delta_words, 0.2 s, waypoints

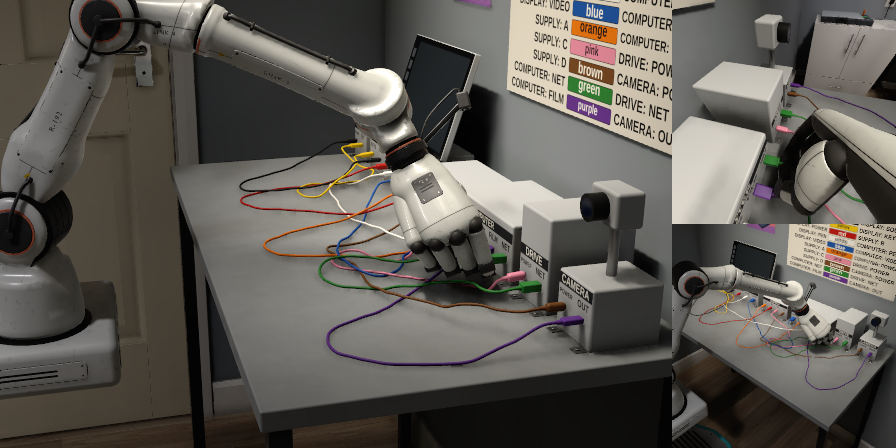R 215 503 1327, 43 86 28, 18 22 -96, 0, tips 22 56 153, 27 74 156, 9 64 89, -15 61 80, -31 60 72. Base. Camera 1327, 0 31 95, 100 1 0

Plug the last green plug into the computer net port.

R right 5 up 1 away 2 tipaway 0t505519490i504481488m500499500r500500500l501500500 B500500500
